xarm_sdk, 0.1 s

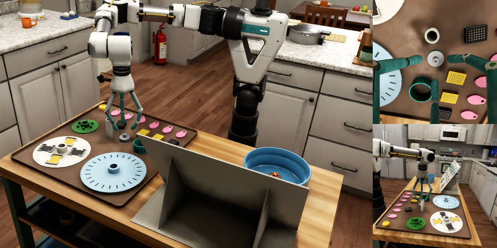R 510 -334 69, 0 0 -100, -93 38 0, 52, tips 0 -33 199, 28 16 199, -28 16 199. Base. Camera 1444 299 728, -80 -33 -50, -41 91 5
arm.set_servo_cartesian([509.6, -333.8, 69.3, -179.8, 0.2, -112.0])
arm.set_gripper_position(251)
arm.move_thumb(0.0, -32.5, 198.9)
arm.move_index(27.7, 15.9, 199.3)
arm.move_middle(-27.9, 16.2, 199.4)
base.move(0.0, 0.0, 0.0)

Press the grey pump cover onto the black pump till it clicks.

arm.set_servo_cartesian([510.3, -333.1, 69.5, -179.8, 0.2, -112.0])
arm.set_gripper_position(252)
arm.move_thumb(0.0, -32.6, 198.9)
arm.move_index(27.6, 15.8, 199.1)
arm.move_middle(-28.2, 16.5, 199.4)
